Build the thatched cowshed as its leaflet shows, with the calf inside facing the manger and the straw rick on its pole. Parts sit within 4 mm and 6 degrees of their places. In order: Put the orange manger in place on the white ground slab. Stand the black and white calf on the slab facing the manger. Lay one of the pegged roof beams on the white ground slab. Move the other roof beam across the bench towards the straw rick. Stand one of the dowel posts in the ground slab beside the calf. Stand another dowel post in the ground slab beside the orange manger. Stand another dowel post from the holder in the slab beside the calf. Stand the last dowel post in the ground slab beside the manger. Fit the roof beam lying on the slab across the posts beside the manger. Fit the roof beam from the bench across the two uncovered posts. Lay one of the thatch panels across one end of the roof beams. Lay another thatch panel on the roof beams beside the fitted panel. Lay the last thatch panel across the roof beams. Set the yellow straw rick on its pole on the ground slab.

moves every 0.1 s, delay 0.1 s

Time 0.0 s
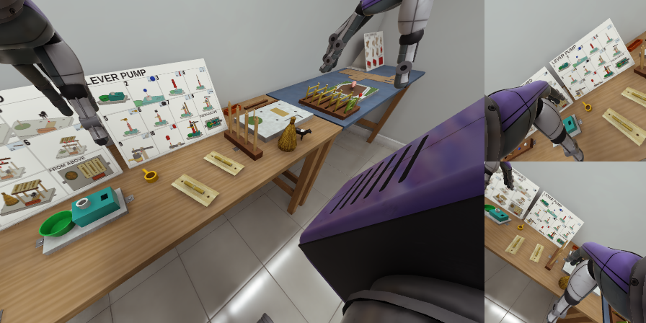C543 R547514323500600500434500575096t515488623i521606624m504606625r487607622e606525293 L443524301500600500566500425096t515512623i521394624m504394625r487393622e408490228 E459543

hold
R500498500 L500498500e500501502
R500493500e496498507 L500492500e498505506
R500486499e493493512 L501485500e498504508
R500478500e493487512 L500478500e500498508
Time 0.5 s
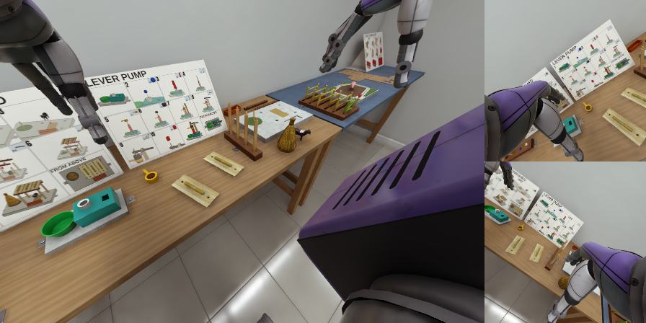C543 R546514323500600500434500575096t515488623i521606624m504606625r487607622e605526295 L442524301500600500566500425096t515512623i521394624m504394625r487393622e408493229 E459543

R501473500500500500500e493480511 L500473499e502493507
R501472499e493478510 L500472499501500501500e503490506
R500474499e495478507 L501474500e503489505
R500477500501500500500e499479502 L501477500e503488504
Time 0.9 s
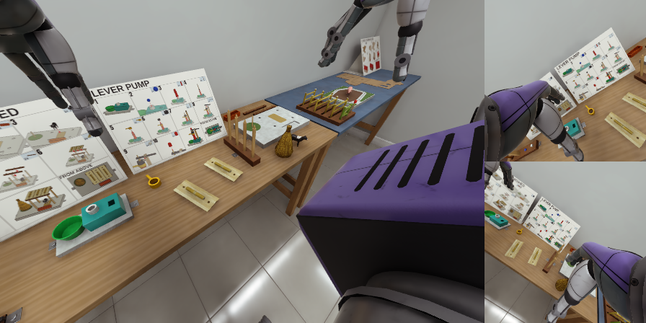C543 R546512324499600500434499575096t515488623i521606624m504606625r487607622e601528301 L441521303499600501566501425096t515512623i521394624m504394625r487393622e407500233 E459543

R500478500e500478500 L500477500e503487503
R500477500e500478500 L500477500e503486502
R500480500e501480500 L500480500e503487502
R500479500e501479500 L500480500e503486502
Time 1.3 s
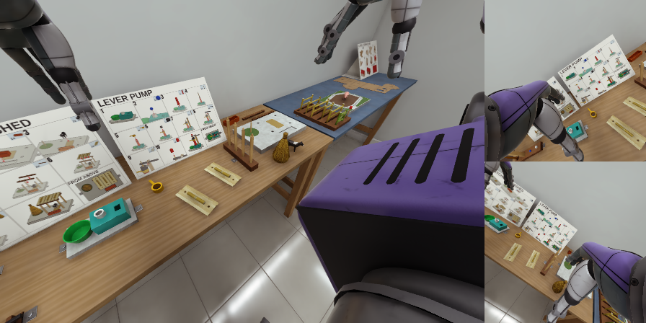C543 R544511326499600501434499575096t515488623i521606624m504606625r487607622e599527303 L440521304499600501566501425096t515512623i521394624m504394625r487393622e407503236 E459543

R500477500e501477499 L500477500e504485501
R500479500e501479499 L500479500e504487502
R500483500e501482499 L500483500e503490502
R500486500e501485499 L500488500e504494501
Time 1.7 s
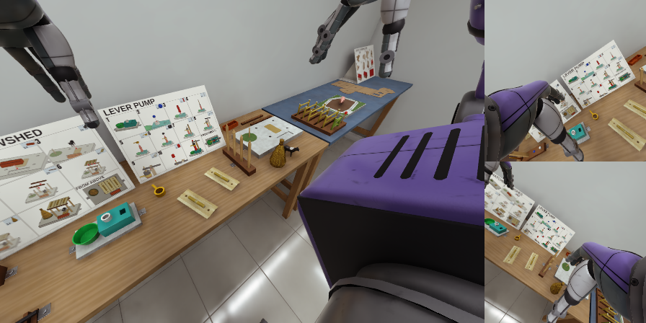C543 R542512328500600501434499575096t515488623i521606624m504606625r487607622e598527305 L438521306499600501566501425096t515512623i521394624m504394625r487393622e407506239 E459543

R499488501e500487500 L500489501e505498502
R499493501499500500500e502490498 L499495501499500499500e504502503
R499498501 L499500501e503506503
R499501501 Le501503501
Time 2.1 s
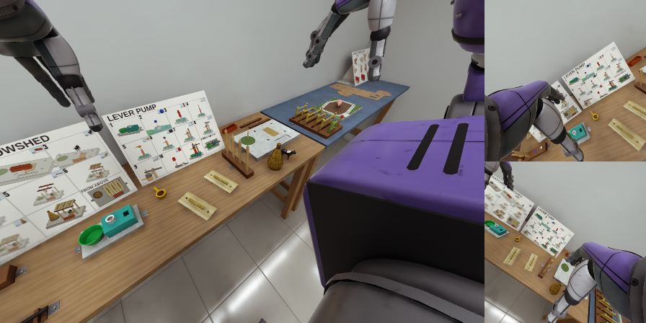C543 R541514330500600500434499575096t515488623i521606624m504606625r487607622e597528306 L436524308500600501566501425096t515512623i521394624m504394625r487393622e407511241 E459543

hold
hold
hold
L500499500 E508500
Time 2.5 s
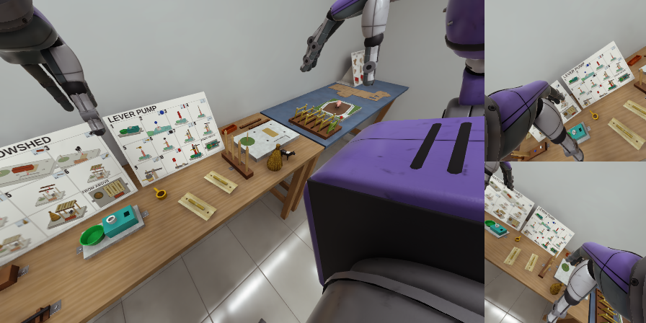C543 R540516331500600500434500575096t515488623i521606624m504606625r487607622e597529306 L436526309500600500566500425096t515512623i521394624m504394625r487393622e406514242 E459543

E532501
E565503
E598504
E619505
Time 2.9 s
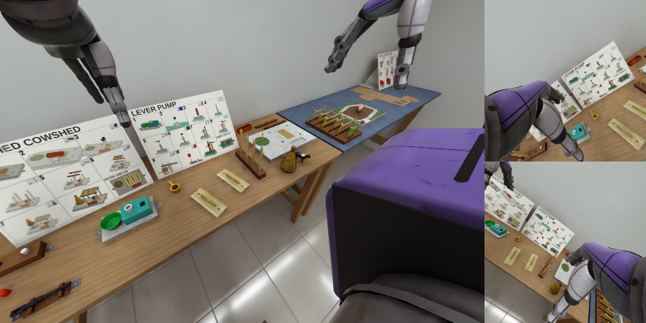C543 R554516323500600500445500584096t515488623i521606624m504606625r487607622e607529291 L448526317500600500555500416096t515512623i521394624m504394625r487393622e409513255 E467543

E622505
E605504
E573503
hold
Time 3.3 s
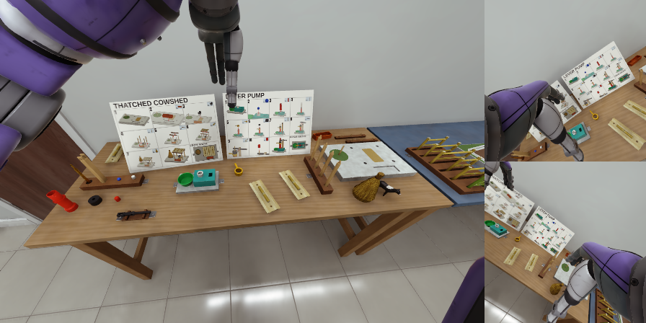C544 R593515287500600500490500600096t515488623i521606624m504606625r487607622e624529234 L495525330500600500510500400096t515512623i521394624m504394625r487393622e433513293 E495544

hold
hold
hold
hold
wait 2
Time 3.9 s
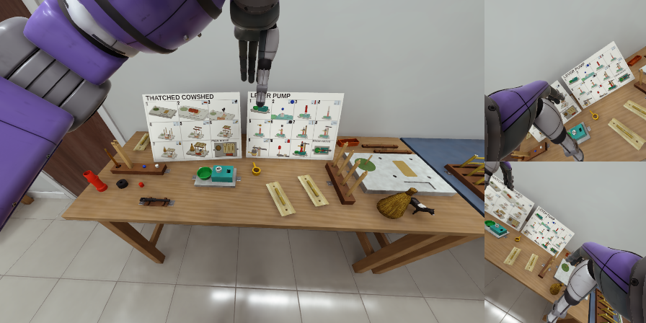C545 R598515278500600500500500600096t515488623i521606624m504606625r487607622e624528222 L505525330500600500500500400096t515512623i521394624m504394625r487393622e439513299 E500545

hold
Li501500500r500513502
Li502500500m501500500r500540494
Li502500500m502500500r502561468
Lm502500500r503550450
Lr503523453
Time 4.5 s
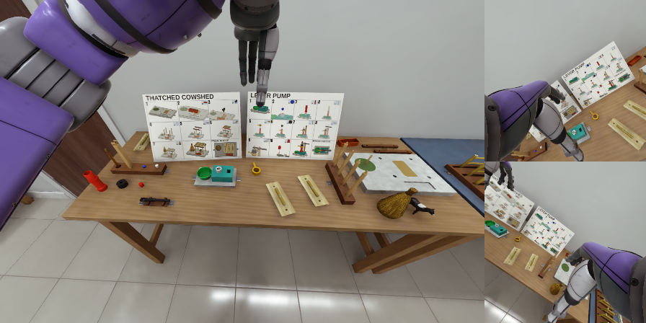C545 R598515278500600500500500600096t515488623i521606624m504606625r487607622e624528222 L505525330500600500500500400096t515512623i522395624m505394625r487423620e439513299 E500545

Lr501504475
hold
hold
Lr500500499
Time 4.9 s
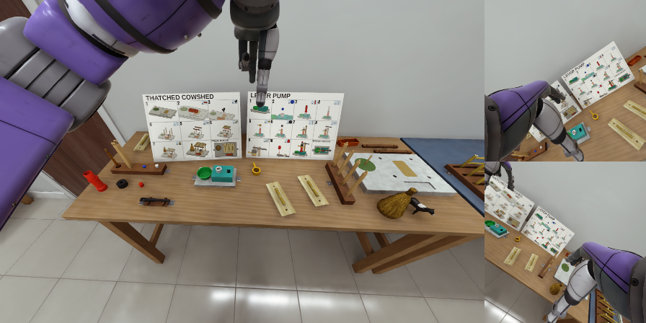C545 R598515278500600500500500600096t515488623i521606624m504606625r487607622e624528222 L505525330500600500500500400096t515512623i523394624m506394625r490460567e439513299 E500545

B500498500
B501496500
B501494500
B502492500
B502490500
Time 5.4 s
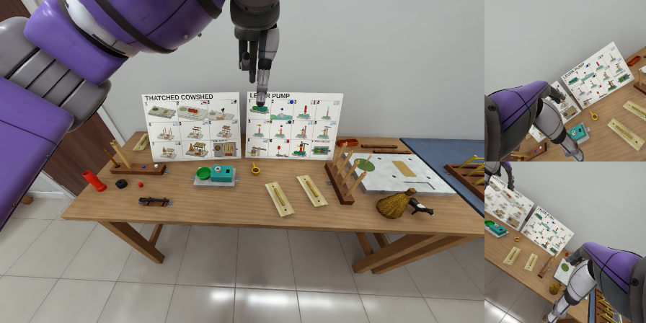C545 R598515278500600500500500600096t515488623i521606624m504606625r487607622e624528222 L505525330500600500500500400096t515512623i523394624m506394625r490460566e439513299 E500545

B502489500
B502487500
B502485499
B503483499
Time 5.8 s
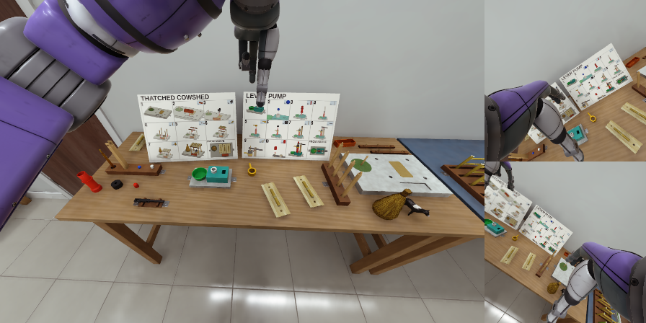C545 R598515278500600500500500600096t515488623i521606624m504606625r487607622e624528222 L505525330500600500500500400096t515512623i523394624m506394625r490460566e439513299 E500545

B504482500
B504480500
B504478500
B504476499
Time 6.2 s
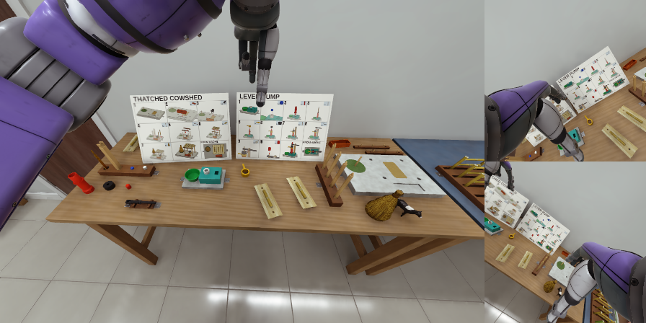C545 R598515278500600500500500600096t515488623i521606624m504606625r487607622e624528222 L505525330500600500500500400096t515512623i523394624m506394625r490460566e439513299 E500545

B504475500
B505473500
B505472500
B505471499
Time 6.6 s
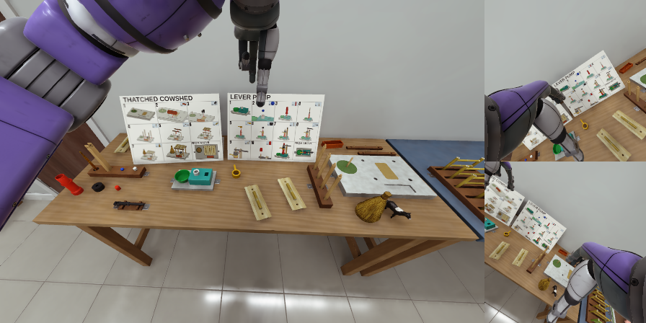C545 R598515278500600500500500600096t515488623i521606624m504606625r487607622e624528222 L505525330500600500500500400096t515512623i523394624m506394625r490460566e439513299 E500545

B505470499
B506468499
B506466500
B507465500
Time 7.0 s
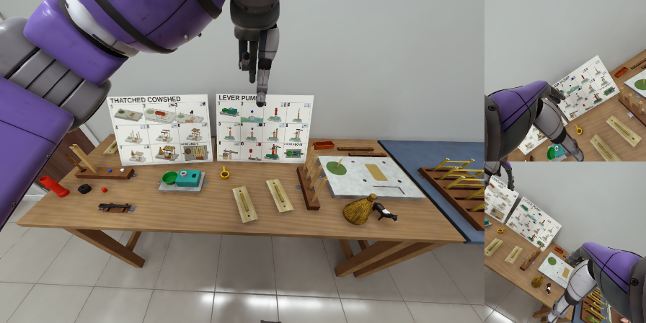C545 R598515278500600500500500600096t515488623i521606624m504606625r487607622e624528222 L505525330500600500500500400096t515512623i523394624m506394625r490460566e439513299 E500545

B507465499
B507463499
B506462499
B507461500
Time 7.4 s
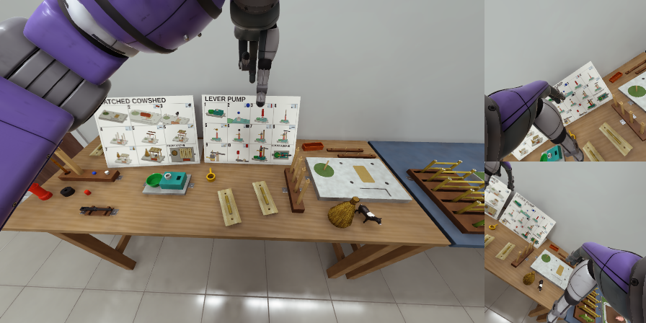C545 R598515278500600500500500600096t515488623i521606624m504606625r487607622e625528222 L505525330500600500500500400096t515512623i523394624m506394625r490460566e439513299 E500545

B507460499
B507460499
B507459499
B508459500
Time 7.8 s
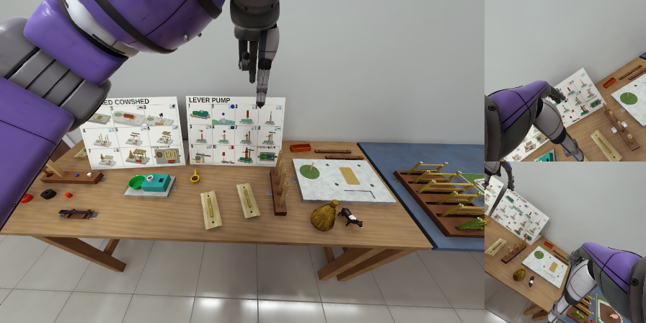C545 R598515278500600500500500600096t515488623i521606624m504606625r487607622e624528222 L505525330500600500500500400096t515512623i523394624m506394625r490460566e439513299 E500545

B508458500
B508457499
B508457499
B508457499
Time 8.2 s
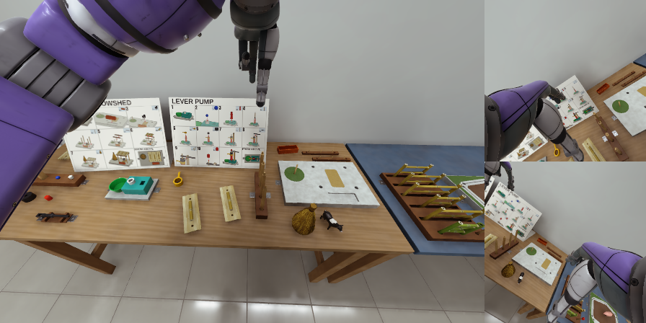C545 R598515278500600500500500600096t515488623i521606624m504606625r487607622e625528222 L505525330500600500500500400096t515512623i523394624m506394625r490460566e439513299 E500545

B507457499
B507457499
B508457500
B508456500
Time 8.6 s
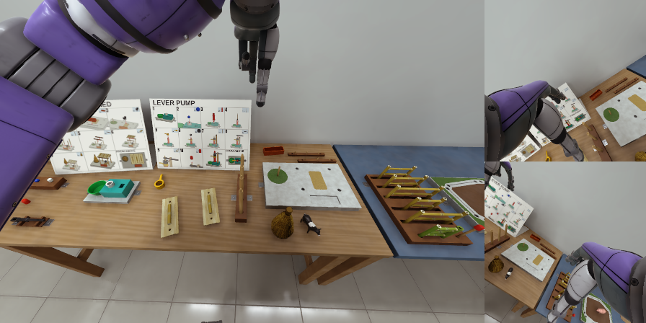C545 R598515278500600500500500600096t515488623i521606624m504606625r487607622e624528222 L505525330500600500500500400096t515512623i523394624m506394625r490460566e439513299 E500545

B508457499
B508456499
B508458499
B507458500
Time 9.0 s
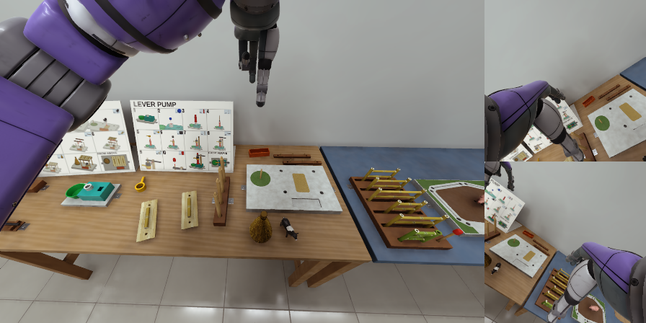C545 R598515278500600500500500600096t515488623i521606624m504606625r487607622e624528222 L505525330500600500500500400096t515512623i523394624m506394625r490460566e439513299 E500545

B507457499
B508458499
B508458499
B507460500
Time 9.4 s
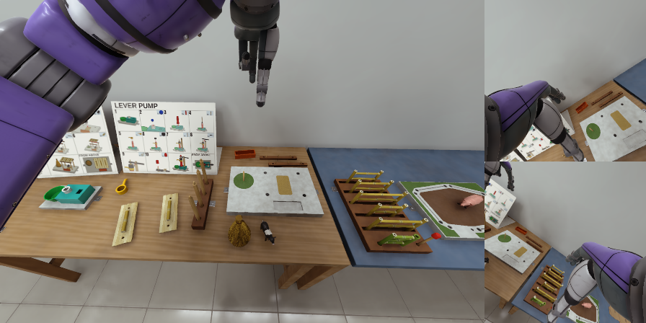C545 R598515278500600500500500600096t515488623i521606624m504606625r487607622e625528222 L505525330500600500500500400096t515512623i523394624m506394625r490460566e439513299 E500545

B507460500
B507462499
B507462499
B507463499
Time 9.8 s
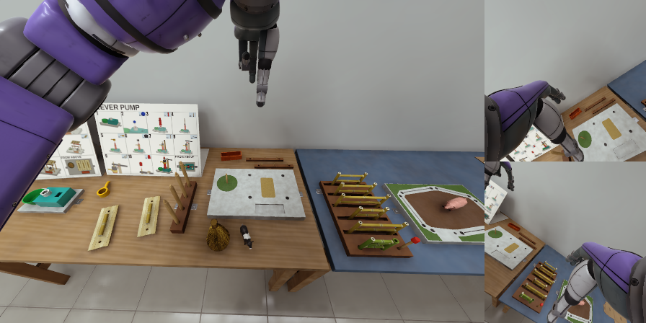C545 R598515278500600500500500600096t515488623i521606624m504606625r487607622e624528222 L505525330500600500500500400096t515512623i523394624m506394625r490460566e439513299 E500545

B506464500
B506466500
B506467500
B506468499
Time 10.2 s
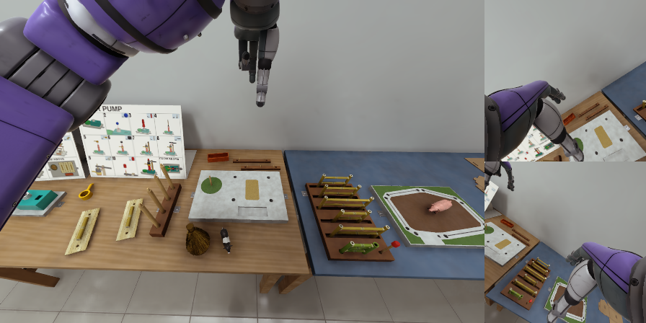C545 R598515278500600500500500600096t515488623i521606624m504606625r487607622e624528222 L505525330500600500500500400096t515512623i523394624m506394625r490460566e439513299 E500545

B506469499
B505471499
B505472500
B505474500
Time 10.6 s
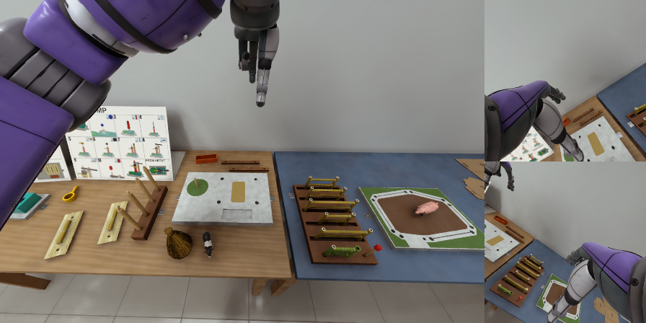C545 R598515278500600500500500600096t515488623i521606624m504606625r487607622e626528222 L505525330500600500500500400096t515512623i523394624m506394625r490460566e440513299 E500545

B504476500
B504477499
B504478499
B504480499
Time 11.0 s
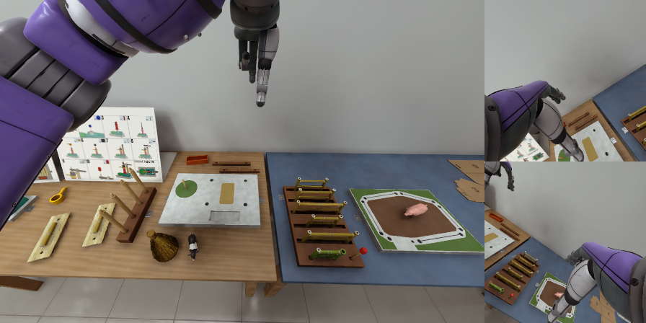C545 R598515278500600500500500600096t515488623i521606624m504606625r487607622e624528222 L505525330500600500500500400096t515512623i523394624m506394625r490460566e439513299 E500545

B503482500
B503483500
B503484500
B502487500
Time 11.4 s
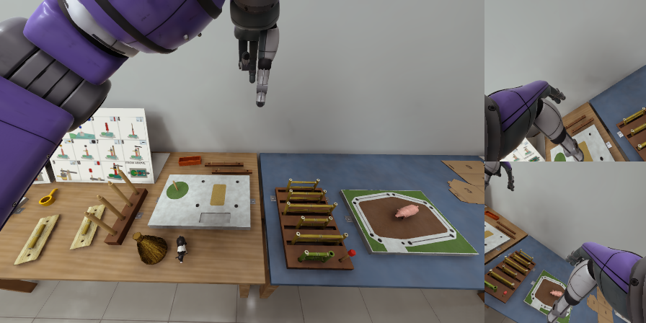C545 R598515278500600500500500600096t515488623i521606624m504606625r487607622e624528222 L505525330500600500500500400096t515512623i523394624m506394625r490460566e439513299 E500545

B502489500
B502491500
B501493500
B501494500
